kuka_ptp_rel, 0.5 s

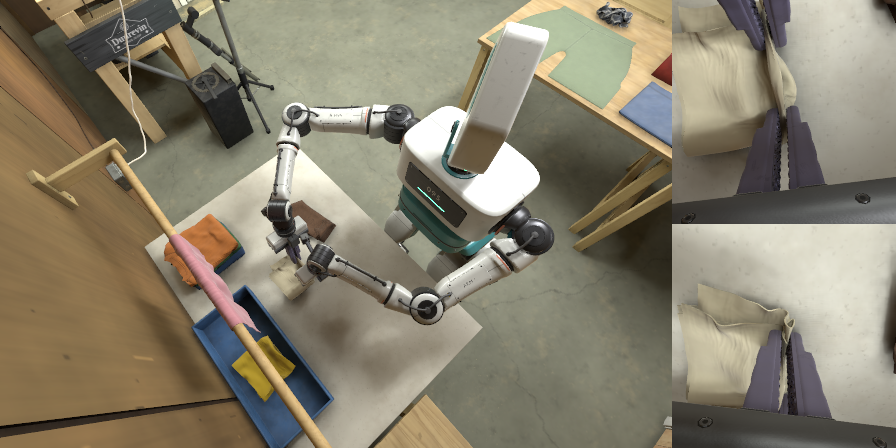R joints 85 50 -96 96 91 -68 -47, 506 -212 17, 10 21 -97, -99 -2 -10, 7. L joints 70 -5 -73 66 63 -84 -23, 502 -127 17, 11 -21 -97, -99 -2 -11, 7. Torso joints 292. Base. Camera 611 214 1152, -24 -35 -91, -78 62 -4

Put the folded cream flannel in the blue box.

R: PTP_REL {A1 0.53, A2 0.62, A3 0.34, A4 1.31, A5 -0.59, A6 -0.07, A7 0.75}
R: GRIP(7.3)
L: PTP_REL {A1 0.44, A2 0.23, A3 0.14, A4 0.91, A5 -0.21, A6 -0.39, A7 0.50}
L: GRIP(4.4)
